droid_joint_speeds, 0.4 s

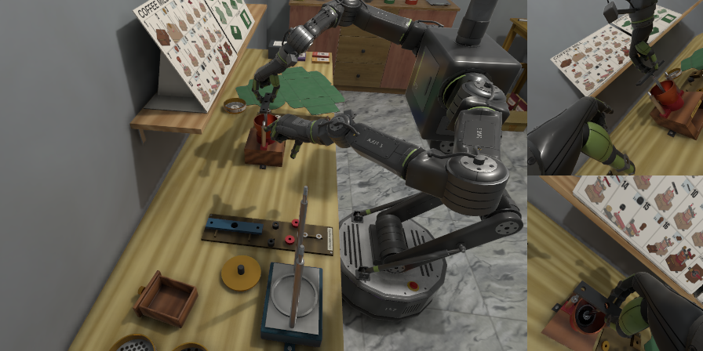R joints 105 17 -102 84 71 -70 73, 584 -15 232, -1 1 -100, 100 2 -1, 18, tips 15 28 124, 24 61 125, 5 61 126, -10 42 56, -22 42 51. L joints 96 74 -105 123 36 -25 56, 510 213 218, 43 -24 -87, -77 41 -49, 65, tips 15 8 124, 15 -101 125, 6 -43 74, -10 -40 66, -21 -39 59. Torso joints 358. Base. Camera 448 977 760, 11 -74 -66, -99 -14 0

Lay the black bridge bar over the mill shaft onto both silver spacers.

[0.01, 0.00, -0.07, 0.00, 0.02, 0.07, 0.01, 0.96, 0.000, 0.000, 0.000, 0.000, 0.000, 0.000, 0.000, 0.000, 0.000, 0.000, 0.000, 0.000, 0.000, 0.000, 0.000, 0.00, 0.00, 0.00, 0.00, 0.01, 0.00, 0.00, 0.32, 0.000, 0.000, 0.000, 0.000, 0.000, 0.000, 0.000, 0.000, 0.000, 0.000, 0.000, 0.000, 0.000, 0.000, 0.000, -0.001, 0.000, 0.000, 0.000]
